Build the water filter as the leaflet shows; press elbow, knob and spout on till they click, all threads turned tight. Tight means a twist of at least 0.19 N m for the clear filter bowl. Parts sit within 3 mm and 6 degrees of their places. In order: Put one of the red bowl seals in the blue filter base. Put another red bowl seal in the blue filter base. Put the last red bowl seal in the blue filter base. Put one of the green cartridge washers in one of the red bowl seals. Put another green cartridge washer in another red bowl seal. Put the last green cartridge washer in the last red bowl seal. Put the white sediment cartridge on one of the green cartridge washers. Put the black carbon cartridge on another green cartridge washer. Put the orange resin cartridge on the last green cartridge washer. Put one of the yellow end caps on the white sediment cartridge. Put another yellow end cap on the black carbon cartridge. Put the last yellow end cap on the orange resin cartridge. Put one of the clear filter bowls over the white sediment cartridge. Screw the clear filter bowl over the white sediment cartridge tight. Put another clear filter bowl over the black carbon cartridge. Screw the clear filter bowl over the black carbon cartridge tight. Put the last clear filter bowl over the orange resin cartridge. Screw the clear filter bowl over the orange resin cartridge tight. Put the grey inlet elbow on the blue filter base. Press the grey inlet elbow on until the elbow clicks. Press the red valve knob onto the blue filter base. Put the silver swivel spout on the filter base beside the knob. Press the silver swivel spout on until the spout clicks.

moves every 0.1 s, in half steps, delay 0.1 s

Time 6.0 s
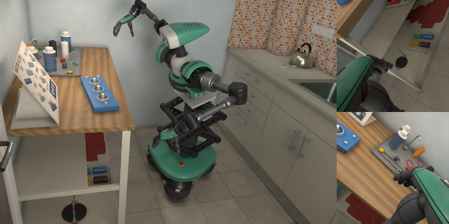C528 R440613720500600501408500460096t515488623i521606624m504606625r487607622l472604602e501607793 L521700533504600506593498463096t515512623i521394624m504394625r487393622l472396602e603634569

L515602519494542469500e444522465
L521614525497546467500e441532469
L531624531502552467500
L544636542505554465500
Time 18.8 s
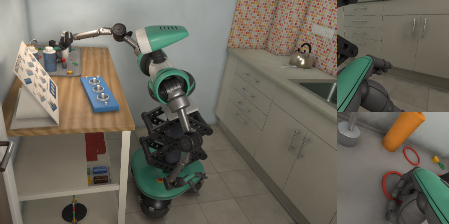C528 R325673710499600500404499529000t517536606i519554607m506543574r490540566l478539560e432611721 L584788567583555491460549423096t515512623i521394624m504394625r487393622l472396602e551697546

Rt500500499i500499499l501500499
Rt501502498i501497498m500500497r500500498l501500498
Rr500500497l501500497
Rt501504498i501496498m500500497
Ri500496499m500500497r500500497l501500497
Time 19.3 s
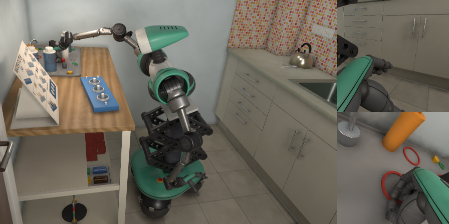C528 R325673710500600500404499529000t518537606i519553607m507544572r490540564l479539558e432611721 L584788567583555491460549423096t515512623i521394624m504394625r487393622l472396602e551697546

Rm500500497r500500497
Rm500500497l500500498
Rt500504498m500500497r500500497l500500498
hold
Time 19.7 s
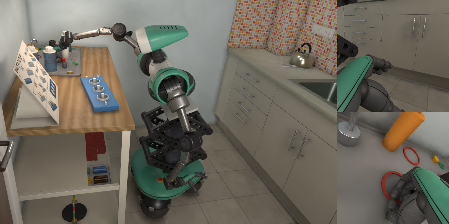C528 R325673710499600500404499529000t518536606i519553608m507544568r490540561l479539555e432611721 L584788567583555491460549423096t515512623i521394624m504394625r487393622l472396602e551697546

R500498500m500500497r500501498l500501498
R501492502
R501484502e504502507
R500478500m500501499r500501499l500501499e502504508
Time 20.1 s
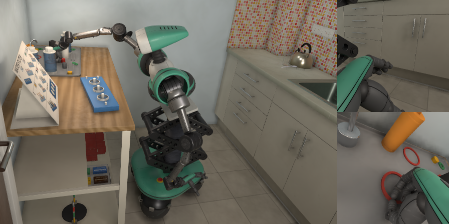C528 R325673710500600500404500529000t517536606i519553608m507544565r490541559l479540553e432610721 L584788567583554491460549423096t515512623i521394624m504394625r487393622l472396602e551697546

R500480500e501504506
hold
hold
R500498500
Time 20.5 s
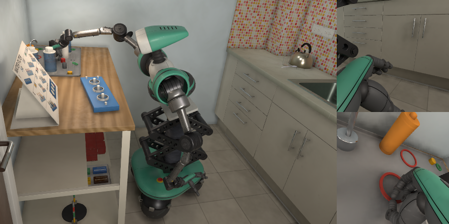C528 R325670710500600500404500529000t517537606i519553608m507545564r490541558l478541552e432611722 L584788567583554491460549423096t515512623i521394624m504394625r487393622l472396602e551697545

hold
hold
hold
R502482499
R506462499
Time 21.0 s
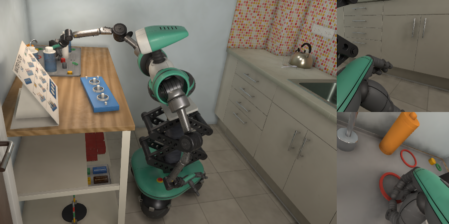C528 R325669710500600500404500529000t517537606i519553608m507545564r490541558l478541552e432611722 L584788567583555491460549423096t515512623i521394624m504394625r487393622l472396602e551697545

R523442492
R542436485
R559436478
R567442476
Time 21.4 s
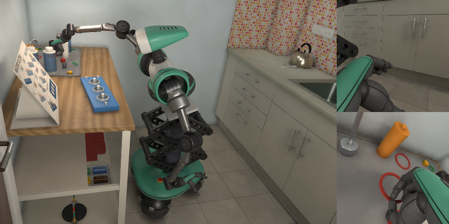C528 R331658708499600500404499529000t517537606i519553608m507545564r490541558l478541552e436606724 L584788567583555491460549423096t515512623i521394624m504394625r487393622l472396602e551697545

R573446475
R571448476
R560456480
R542468485
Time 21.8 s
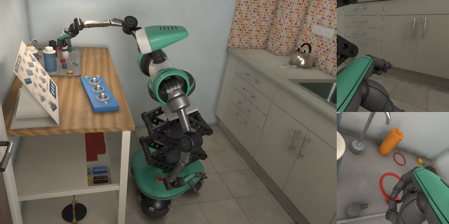C528 R345647703499600501404499529000t517537606i519553608m507545564r490541558l478541552e447599730 L584788567583555491460549423096t515512623i521394624m504394625r487393622l472396602e551697545

R523484492
hold
Rt501503499i501496497r499501499
hold
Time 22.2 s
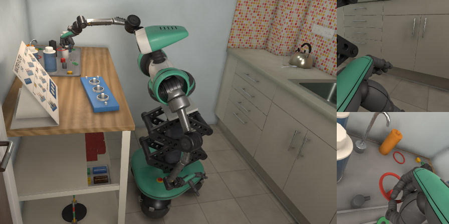C528 R349645702500600501404499529000t517537606i519553608m507545564r490541558l478541552e451597732 L584788567583555491460549423096t515512623i521394624m504394625r487393622l472396602e551697546

hold
R500498500498500501500
R499496498497500499500
R499494494493502499500
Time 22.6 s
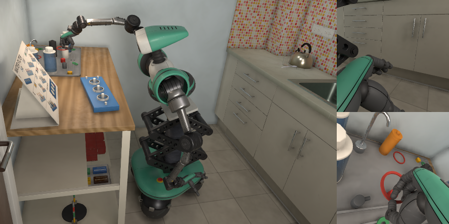C528 R349644702499600500404499529000t518536606i519553608m507545564r489542557l478541552e451597732 L584788567583555491460549423096t515512623i521394624m504394625r487393622l472396602e551697545

R496488489489504497500e499490489
R497482486483506498500e501482481
R493472483477510497500e500478475
R493464483468516495500e499484478
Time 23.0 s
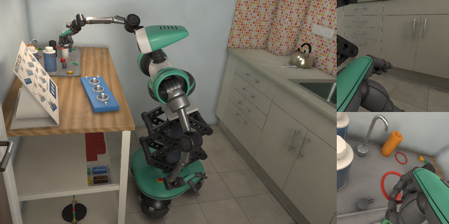C528 R349642699501600491405504532000t518536606i519553608m507545564r489542557l478541552e451595730 L584788567583555491460549423096t515512623i521394624m504394625r487393622l472396602e551697546

R489450485454522496500e498488485
R490436490436530497500e503496501
R487416498410544503500e515508526
R486402515387556511500e539518556
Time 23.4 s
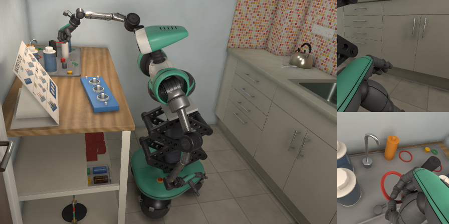C528 R346631695499590456412520544000t518536606i519553608m507545564r489542557l478541552e451593727 L584788567583554491460549423096t515512623i521394624m504394625r487393622l472396602e551697546

R489406529383558520500e559526572
R494414538398552527500e569522569
R497428539416546531500e567518554
R499434542431542532500e563510538
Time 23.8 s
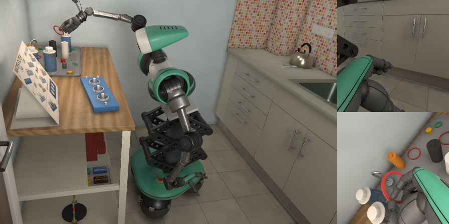C528 R343612699468542415425543550000t518536606i519552608m507545564r489542557l478541552e461597739 L584788567583554491460549423096t515512623i521394624m504394625r487393622l472396602e551697546

R501440547441538533500e555504524
R504440555450536533500e549496514
R507440565457536534500
R509440577463538532500
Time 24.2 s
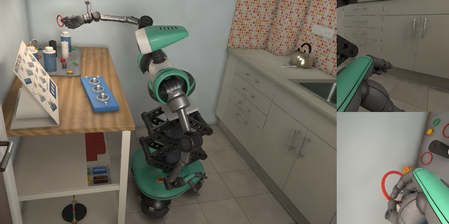C528 R342596710438490422429548551000t518536607i519552608m507545564r489542557l478541552e472598744 L584788567583555491460549423096t515512623i521394624m504394625r487393622l472396602e551697545

R514444586468536532500
R517448596474536531500
R522456600479532528500e526508510
R523468590486528520500e523512512
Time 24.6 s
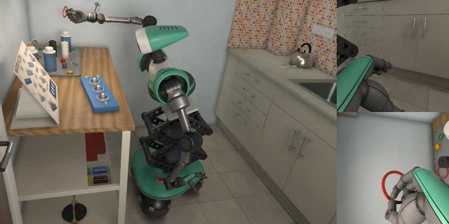C528 R345584730427460445432544558000t518536607i519552608m507545564r489542557l478541552e479597746 L584788567583554491460549423096t515512623i521394624m504394625r487393622l472396602e551697546

R518480568489520513500e516512512
R510490538495510507500e507504505
Re503502501
hold
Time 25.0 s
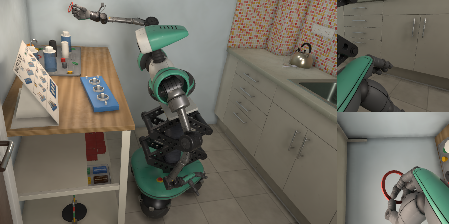C528 R348580742425451456435542563000t518536607i519552608m507545564r489542557l478541552e483599748 L584788567583555491460549423096t515512623i521394624m504394625r487393622l472396602e551697546

R499498498500502500500
hold
hold
R500502500 L500498500
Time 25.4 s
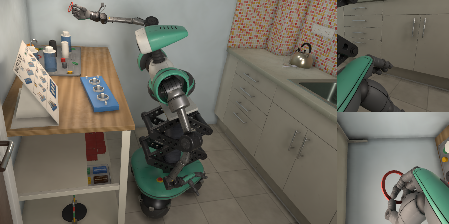C528 R348580742424451457436542564000t518536607i519552608m507545564r489542557l478541552e483598747 L584788567583555491460549423096t515512623i521394624m504394625r487393622l472396602e551697545

Re500502509 L498494501e499494503
R500502500 L497490499e501490506
Re500492512 L499484498e502484508
R500504500e498490513 L500480500e504480507
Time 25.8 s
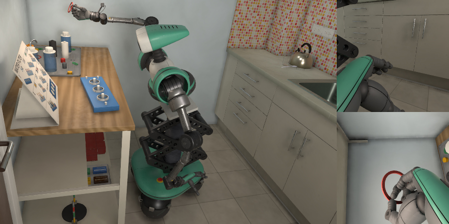C528 R348580742425451457436542564000t518536607i519552608m507545564r489542557l478541552e483599748 L584787567583555491460549423096t515512623i521394624m504394625r487393622l472396602e551696546

Re499486514 L500476500e504474507
R499504498e497484515 L500472500e503470510
Re498482517 L500468500e503466510
Re497482520 L500464500e504462511
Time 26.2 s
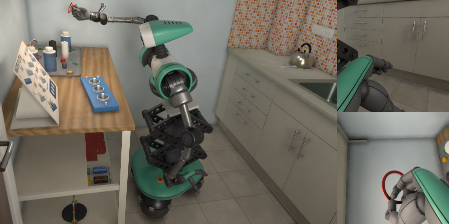C528 R348580742425451457436542564000t518536607i519552608m507545564r489542557l478541552e483596751 L584781566583555491460549422096t515512623i521394624m504394625r487393622l472396602e552692547

R500504500e497482520 L501460502500500500500e504460511
Re497482520 L500456500e506456510
Re496482518 L500454500e506454510
Re496484518 L500454500e506454510
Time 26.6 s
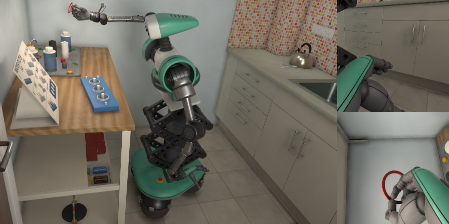C528 R348580742425451456436542564000t518536607i519552608m507545564r489542557l478541552e482593755 L583773566583555491460548422096t515512623i521394624m504394625r487393622l472396602e553684549

Re497486515 L501454502e507454508
Re497488515 L503452501e510454506
Re498490513 L502452499e510454506
R502500499e498490513 L500454500e508454507
